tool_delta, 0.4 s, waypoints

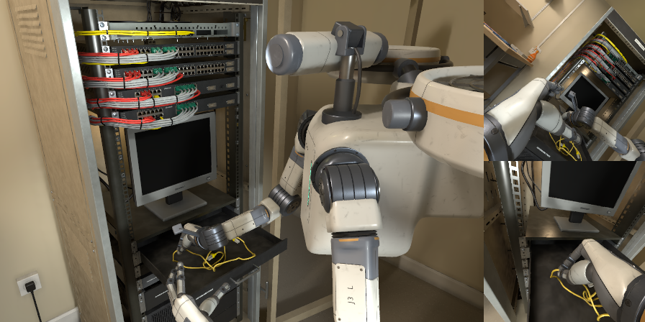R -199 676 908, -50 85 14, -16 -25 95, 0, tips 14 40 125, 17 49 125, 6 45 63, -10 43 56, -22 42 51. L -92 549 630, 17 -10 98, 92 37 -13, 96, tips 15 12 123, 21 -106 124, 4 -106 125, -13 -107 122, -28 -104 102. Camera 765, 0 38 93, 100 0 0

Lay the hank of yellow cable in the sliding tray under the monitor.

R481490531501493504500t503526489i504477489m500500500r500500500l500500500 L500500500
